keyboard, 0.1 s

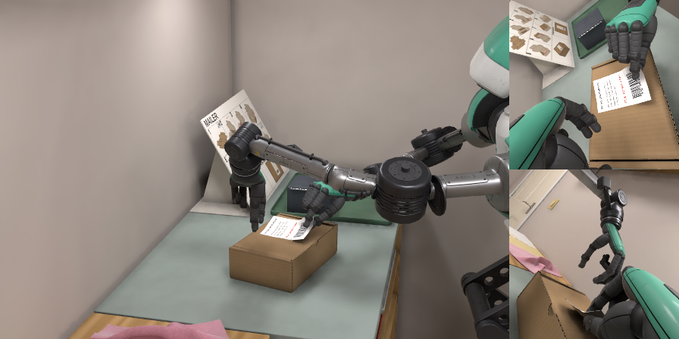R 120 636 1567, -60 71 -37, -60 -70 -38, 0, tips 15 42 124, 16 54 125, 6 44 67, -10 42 59, -22 40 54. L -4 596 1484, 0 100 -10, -8 -10 -99, 43, tips 15 -18 124, 23 -75 125, 6 -76 125, -10 -40 66, -22 -39 59. Base. Camera 736, 0 31 95, 100 1 0

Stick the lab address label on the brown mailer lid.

-
